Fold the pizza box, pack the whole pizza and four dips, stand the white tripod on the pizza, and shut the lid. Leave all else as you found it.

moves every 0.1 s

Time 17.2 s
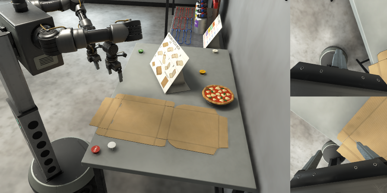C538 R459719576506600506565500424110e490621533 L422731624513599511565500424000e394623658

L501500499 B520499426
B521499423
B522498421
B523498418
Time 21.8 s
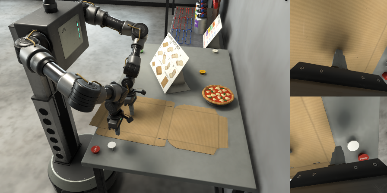C538 R470742475500600500477500403000e452638427 L486756529508596473478476406000e498650593

hold
hold
hold
R502515499e502506504
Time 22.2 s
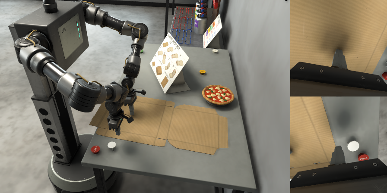C538 R470742475501600500477500403000e452638428 L486756529508596473478476406000e498650593

R503529499 L500510499
R503534498
R502529498
R502522499
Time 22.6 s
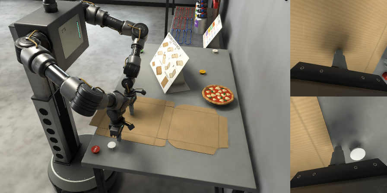C538 R471755474500600500477500403000e453646430 L486756529508596474478476406000e498650593

R502514500
R502507504 L500511499
R503502508 L499512498
R504502511 L499514497
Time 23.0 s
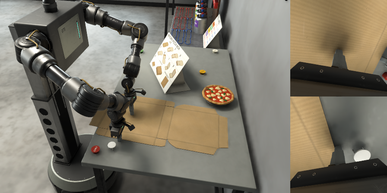C538 R471757477500600500477500403000e453648432 L486756529508596474478476405000e498650593

R504501509 L499515496
R504496509
R504490510
R502503499500500500500 L502501499500500500510
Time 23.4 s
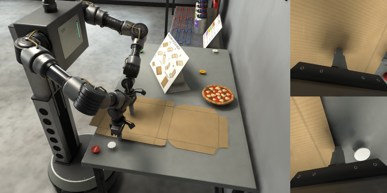C538 R471755477500600498477498403000e455648434 L486756529508596475478477405000e498650592

L502501499500500500505
hold
R501501500501500500500
L500503500499500500500
